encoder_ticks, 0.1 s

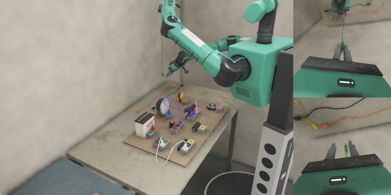R joints 84 13 -95 84 -130 63 -116, 728 58 1014, 59 18 -79, -30 96 0, 42. L joints 116 9 -84 49 93 -103 42, 740 77 1402, 26 1 -97, -3 100 0, 11. Torso joints 712. Base. Camera -613 1212 1740, 73 -51 -46, -60 -80 -6
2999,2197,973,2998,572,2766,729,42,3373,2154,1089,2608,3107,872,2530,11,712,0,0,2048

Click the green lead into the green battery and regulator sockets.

3000,2154,978,2913,621,2740,655,42,3373,2153,1089,2608,3107,872,2531,0,712,0,0,2048
